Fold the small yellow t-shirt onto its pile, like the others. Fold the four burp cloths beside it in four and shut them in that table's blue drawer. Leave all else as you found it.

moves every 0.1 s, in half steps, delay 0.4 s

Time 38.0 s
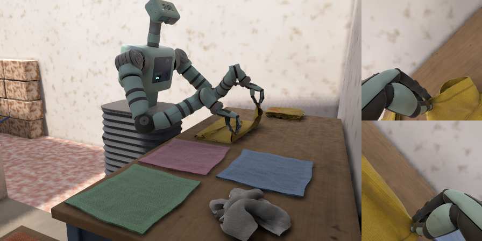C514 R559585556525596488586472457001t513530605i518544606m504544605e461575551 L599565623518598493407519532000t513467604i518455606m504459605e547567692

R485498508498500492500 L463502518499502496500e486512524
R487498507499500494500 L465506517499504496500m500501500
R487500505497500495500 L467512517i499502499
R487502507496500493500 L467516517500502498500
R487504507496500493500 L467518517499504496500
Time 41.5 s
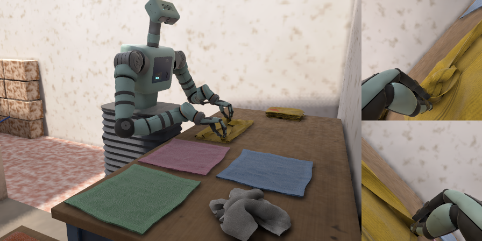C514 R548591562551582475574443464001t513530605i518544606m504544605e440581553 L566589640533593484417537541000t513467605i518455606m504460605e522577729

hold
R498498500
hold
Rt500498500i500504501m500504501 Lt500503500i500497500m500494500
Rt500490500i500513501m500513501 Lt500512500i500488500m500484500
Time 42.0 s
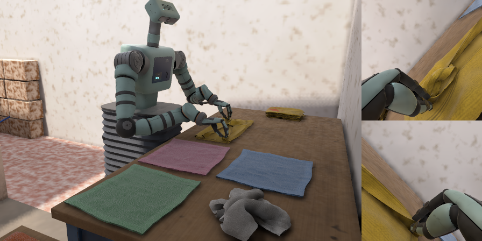C514 R549591561551582475574443464001t513530605i518544606m504544605e441580552 L564590641533593484417537541000t513467605i518455606m504460605e520577729

Rt500486499i500520500m500514499 Lt500516500i500483500m500481500
Rm500514499 Lt500514500
Ri500509498m500509499 Lm500490500
Rt500497500
hold
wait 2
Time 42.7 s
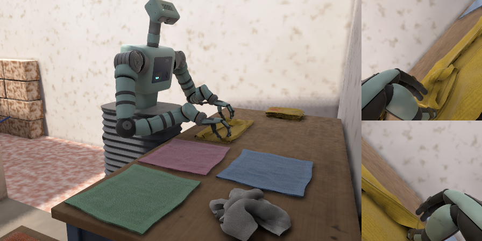C514 R549591561551582475574443464027t513519604i518560606m504557605e441581553 L565590641533593484417537541026t513480605i518441606m503442605e520577729

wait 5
R494494501503500503500 L497494503501500504500
R491492504505500511500e507496496 L491492504504500507500
R487494505509500518500e512498497 L487494505505500511500
R484494508509500520500e513500501 L485496508506500515500e503504489
R482496509510500522500e514502505 L484496508508500515500e503506487
R482496509512500524500e515504509 L484496508508500515500e498508484
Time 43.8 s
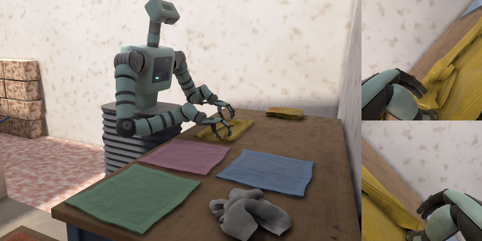C514 R549591561550583475574444463033t513516604i518563605m504562605e441580552 L564590641532593484416536542034t513483605i518438606m503437605e520577729

R482496509512500522500e516504513 L484498508508500516500e496510483
R480494511510500522500e516506514 L482498509508500516500e495510481
R474494513513502526500e519508520 L478494510508500516500
R472492513513502526500e521510526 L476492510509500518500
R472488513510500524500 L480492509508500516500
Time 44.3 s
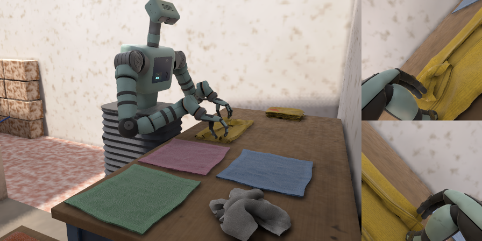C514 R544591563533593484584464459033t513516604i518563605m504562605e444581553 L560589643520597490413522543034t513484605i518438606m503437605e520579726

R472486513509498520500 L485488508507500513500
R478482512508496515500 L493482506506502507500
R482478511504494509500 L501478504503506503500
R486470512502488508500 L511472503500514500500
R488464511501480506500 L517466504500520500500
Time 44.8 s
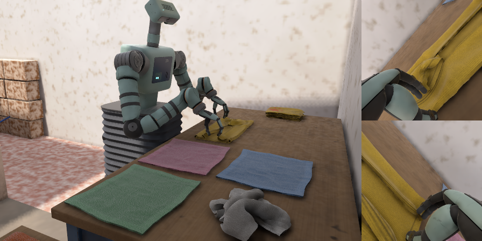C514 R538590566513599494589486456033t513516604i518563605m504562605e449583559 L555589645505600497411506545034t513484605i518438606m503437605e517582721

R491466513501478504500 L521466503500522500500
R493470512500478502500 L523470502500522500500
R495476514500478502500 L522476505500522500500
R495482514500480500500 L522480505500520500500
R498484517500480500500 L523482502500520500500
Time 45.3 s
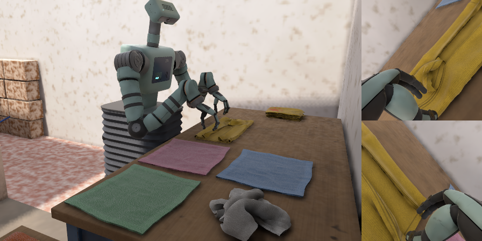C514 R533584570502600500593498463033t513516604i518563605m504562605e453584563 L555583647500600500414500552034t513484605i518438606m503437605e521581718

R499484519500480500500 L525484502500520498500
R499486521500480500500 L528486503500520498500
R502486524500480500500 L528486503500520500500
R504486526500480500500 L530486503500520500500
R505488528500480500500 L532488502498520500500
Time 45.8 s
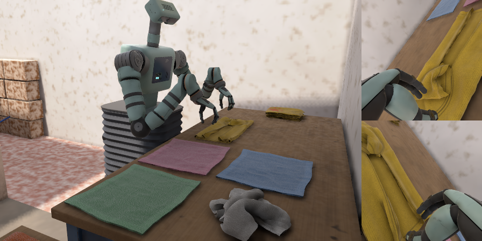C514 R531578574500600500599500483033t513516604i518563605m504562605e456583561 L562577648500600500427500568034t513484605i518438606m503437605e530576721

R505490530502478500500 L532490502498520500500
R507492529502478500500 L532492502500520500500
R509494527500482500500 L529492501500518498500e514494488
R508494525500484500500 L527494501500516498500e511496487
R507496519500486500500 L521496501500514500500e510496491
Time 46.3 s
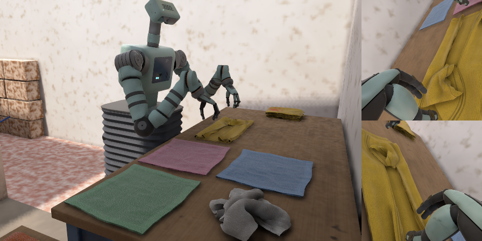C514 R533575581500600499600500504033t513516604i518563605m504562605e460581560 L571574648500600500443500582034t513484605i518438606m503437605e535571723

R503498514500490500500 L515496500500510500500
hold
R499496502
hold
hold
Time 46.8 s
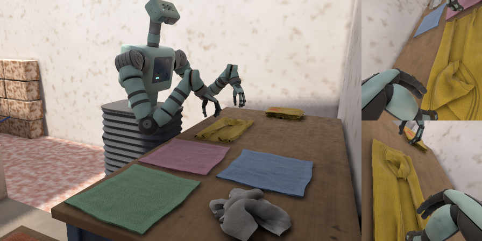C514 R536574588500600500598500522033t513516604i518563605m504562605e464580560 L580573649500600500458500591034t513484605i518438606m503437605e539569721

R504496516502494500500 L504498499500504500500
R511496534502490500500 L508498498500508500500
R517498551500486500500 L512496497500512498500
R520498563500480500500 L516496498500516498500
R521496567500478498500e539484509 L517498496500518500500
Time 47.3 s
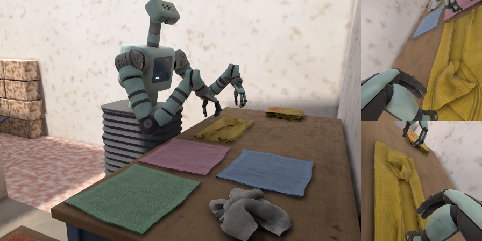C514 R536574589500600500597500523033t513516604i518563605m504562605e465580561 L581573649500600500460500592034t513484605i518438606m503437605e539569721

R523496566500480498500e539478500 L516500496500518500500
R523498564502480500500e542472494 L514500497500518500500
R520498563502480500500e542472495 L514500497502518500500
R520498561502480500500e542470495 L514502497501518498500
R522498561502480500500e545462491 L514502497500518498500
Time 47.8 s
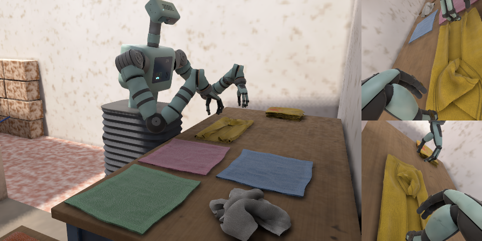C514 R541574603500600499592500538033t513516604i518563605m504562605e473577564 L585573648500600500472500596034t513484605i518438606m503437605e542567719

R521500559502480500500e545462497 L514502497500518500500
R521500557502480500500e542464504 L512502497500518500500
R520498555502480500500e542460504 L510504498500518500500
R520498555501480498500e544454503 L510504498500520500500
R520500553501480498500e545450505 L510504498500520500500
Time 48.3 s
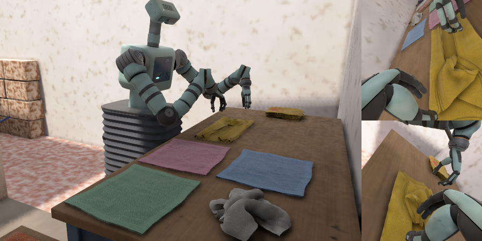C514 R548574621500600499584501555033t513516604i518563605m504562605e486568563 L590574647500600500490500599034t513484605i518438606m503437605e545565716

R521500550502480500500e544448510 L509504496500518498500
R521500550502482500500e538454519 L509506496500518498500
R521500550502482500500 L508508498500520500500
R521502548502482500500 L508508498500520500500
R521508548502482500500 L508510498500520498500
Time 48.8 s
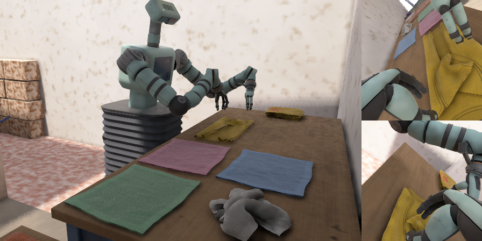C514 R555575637500600499571501570033t513516604i518563605m504562605e498556564 L593576646499600500508500600034t513484605i518438606m503437605e548563712

R520518546502482500500 L506516499500520498500
R519530543501482498500 L506524499502520500500
R516534537500484498500e508496541 L505526497502518500500
R512534532500488498500e512486532 L503524497500516500500
R510528522501490498500e508486525 L500518500500514500500
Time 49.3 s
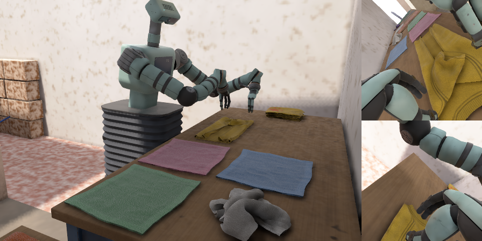C514 R561577651500600500558501582033t513516604i518563605m504562605e506549574 L597580646500600499527501596034t513484605i518438606m503437605e551561708

R506518515502492500500e505490521 L500512500500508498500
R500508508e503496514 L498504499500504498500
hold
R498496499
hold
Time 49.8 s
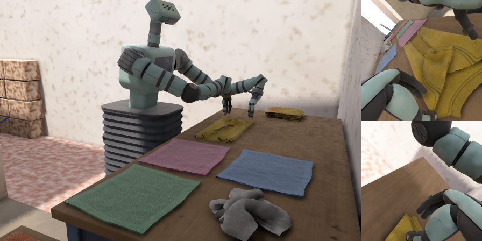C514 R566587661500600500546500589033t513516604i518563605m504562605e509547585 L598587646499600500543501590034t513484605i518438606m503437605e552561704

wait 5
R497500497 L498500499
R495504497e503496497 L498504499
R496510499e503494495 L498508499
R496512499501500498500e501496496 L495512497498500500500
R495512497e501498496 L495512497
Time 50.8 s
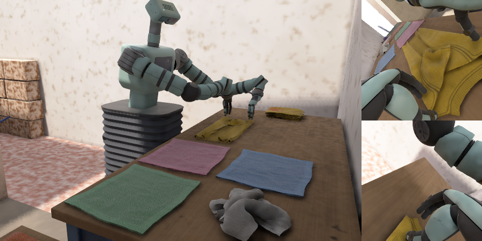C514 R567588662500600500544500590033t513516604i518563605m504562605e509546586 L598588645500600499544500590034t513484605i518438606m503437605e552561703

R493512498502500500500e501498496 L496512499498500500500
R493512498e501500498 L496514499498500500500
R496512499502500500500e500498498 L496512499498500500500
R496508499e502496500 L496508499
R496504499e502496500 L498504499498500500500
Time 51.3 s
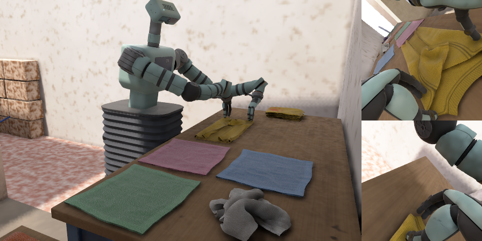C514 R566592661501600501544499590033t513516604i518563605m504562605e509545584 L598591645500600499544502590034t513484605i518438606m503437605e551562702

hold
Rt502499500 L498502499
R500504498 Li501498500
Rt502498501 Lm500498501
Rt501501501i500498501m500498501 Lt500495500i500502500m500501501
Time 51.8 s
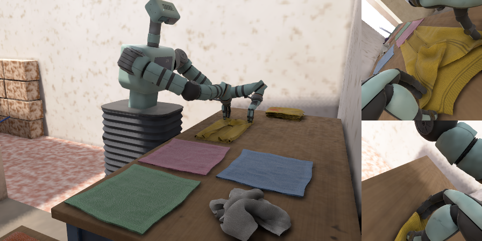C514 R566594661501600502545498589033t511517604i518563605m504562605e510544583 L598595645499600496544504590033t513484605i517438605m503438605e550564702

Rt501503501i500496501m500496501 Lt500493499i500504500m500504500
Rt501504500m500495500 Li500504500
Rt501505500i500494500m500494500 Lt500494499i500505500m500504500
Ri500493500m500494500 Lt500496500i500505500m500504500
Ri500493500m500495500
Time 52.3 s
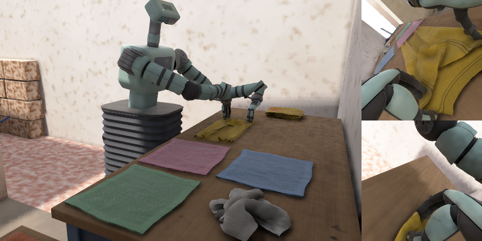C514 R566594661501600502545498590033t512517604i518562605m504562605e510544583 L598595645499600496544504590032t513483605i518439605m503439605e550564702

Rt501500500i500493500m500494500 Li500505500m500504501
Ri500493500m500494500 Lt500497500i500505500m500504500
Rm500494500 Lt500496500i500506500m500504500
Rt502517496i499490496m500495497 Li500506500m500505500
R498504500t504532489i498481491m500491495 Lt500496500i500506499
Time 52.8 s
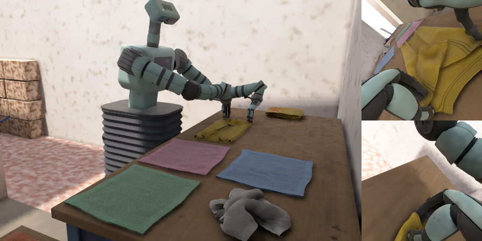C514 R566594661501600502545498589022t512519605i518554606m504554606e510544583 L598595644499600496544504589019t513475604i518444605m503444605e550564702

Rt505541480i498476486m501488493 Lt500496500i500505499m500504500
Rt505532483 Lt500494498i500506498m500502499
Ri498479488 Lt502480491i499515494m500506497
Rt506530483i498478487m499490495 Lt504469483i499523489m500510495
hold
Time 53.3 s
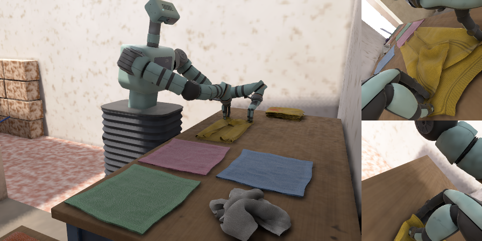C514 R566595661501600502545498590003t513529602i518542603m504546603e510544583 L598594644498600496544504589010t513471604i518449606m504449605e550564702

Rt505528485i498478488m498490496 Lt504474485i499520490
Rt505525488i498480490m499491496 Lt504476487i499519491m501505498
Rt504522491i498482492m499492497 Lt504479490i499517493m501504499
Rt504517494i498485494m501494498 Lt503483492i499514494m501503499
Rt503513496i498488495m500495498 Lt502486494i498512495m500503500
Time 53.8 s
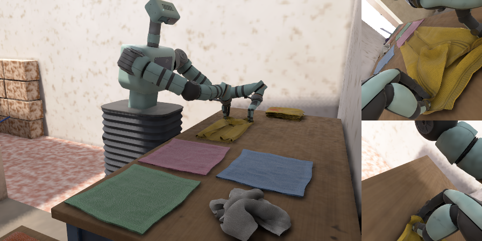C514 R566595661501600502545498589000t512532602i518543604m505544603e510544583 L598595644498600496544504589000t512464602i517454604m503455602e550564702

Rt503509498i498491497m501496499 Lt501490496i497509496m500502500
Rt502506498i499493497m500497499 Lt501494498i497506498m500501500
Rt503504499i502494498 Lt501496499i499505498m500499500
Rt503504500i501495499m500498500 Lt502498500i499504499m500499501
Rt503503500i501497499 Lt501499500i499503499m500499501
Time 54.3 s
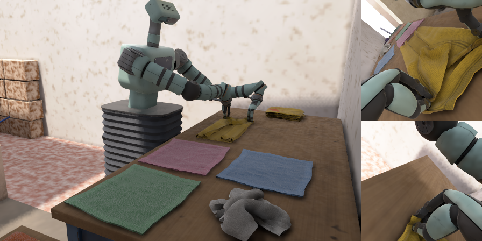C514 R566595661501600502545498589000t511532603i518542605m503543604e510544583 L598595644499600496544504590000t513464603i520456605m504455603e550564702

Ri500498499m500499500 Lt501500500i499502499m500499501
Rt502501500
Lt502500501i500501500
Ri500498499 Lm500498501
R498500499t502500501m500499500 L500500500502500500500t501500500
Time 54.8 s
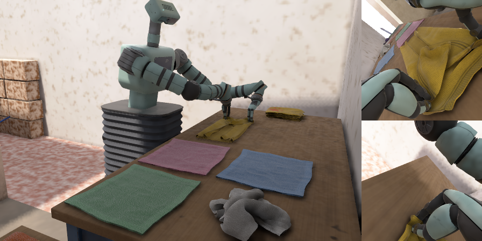C514 R566594661501600502545498589000t511530604i518542605m504543605e510544583 L598594645498600496544504590000t511466603i518455605m504454604e550564702

R498494499498500500500 L500494498504500499500m500499501
R497488497496500501500 L497486497505500497500
R495480495 L495478495505500497500t501499500
R492474494498500500500 L492474494
R492474492 L492474492
R491476490 L494474491
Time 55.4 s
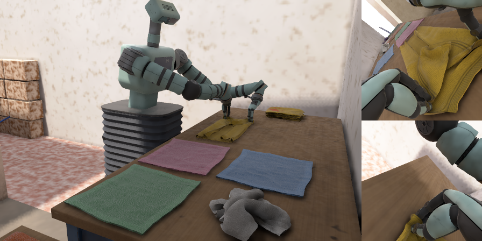C514 R566594661501600501545499590000t511530605i518542605m503543606e510544583 L598594645499600498544502590000t512468604i518455605m504454605e550564702

R493476489 L493476489
R493480489 L493480489e503496489
R494484491 L494484491
R494490493 L495490495
L496494499
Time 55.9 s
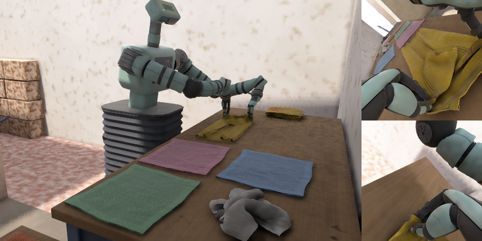C514 R565588659500600500545500590000t512529605i518541605m504542606e511541580 L597588643500600500544500590000t512467604i518455605m504453605e552562702

hold
hold
R498496499 L498496499
R494488493 L494490493
R491480488 L493480487
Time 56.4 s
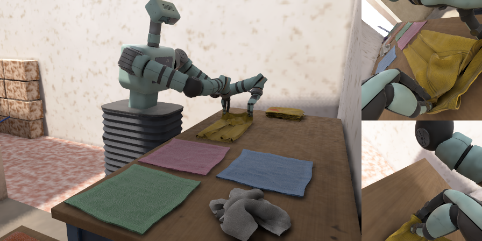C514 R564586658500600500545500590000t512529605i518541605m504542606e511539578 L596586641500600500544500590000t512467604i518455605m504453605e552561701

R487472483 L489472480
R486466477 L486466477
R483466475 L485464475
R483466475 L485464475
R485466473 L485464473
R485466473 L485466473
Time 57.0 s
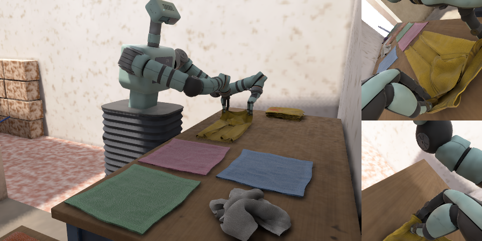C514 R563582655500600500545500589000t512529605i518541605m504542606e511538574 L595582639500600500544500590000t512467604i518455605m504453605e553560701

R485466473 L485466473
R483466473 L485466473e509488477
R483466473 L485466473e507488478
R485466473 L483466473e509486479
R485468473 L483466473
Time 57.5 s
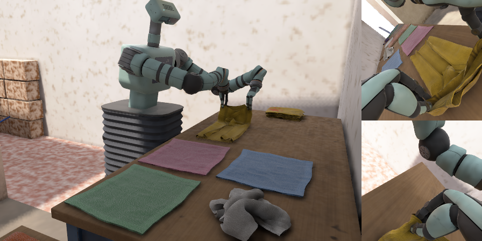C514 R559573648501600500545500589000t512529605i518541605m504542606e511533565 L592573632500600500544500590000t512467604i518455605m504453605e556556698

R485468473 L485468473
R484468471 L484468471
R482470470 L482468471
R482470470502500500500 L482468471
R482468470504500499500 L482468470502500500500
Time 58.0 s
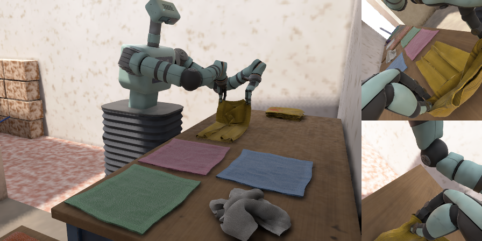C514 R555565641501600500545500589000t512529605i518541605m504542606e509528557 L588565624500600500544500590000t512467604i518455605m504453605e559552693

R482470470504500499500 L481470468
R481474468504500499500 L481474468502500500500
R481480466504500499500 L481478468503500497500
R481486466506500499500 L481484466503500497500e499490463
R480488464505500497500 L478488462
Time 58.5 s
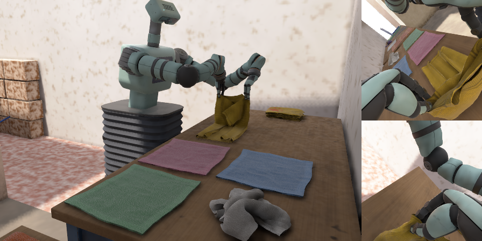C514 R551557633501600501545498589000t512529605i518541605m504542606e505524549 L584557616500600501544499590000t512467604i518455605m504453605e561547688

R478490460505500497500 L478490462504500499500
R478492460508500498500 L478492462505500497500
R478496462508498498500 L478494462503500497500
R480502464505500497500 L478500462503500497500
R480508464505500497500 L480508464
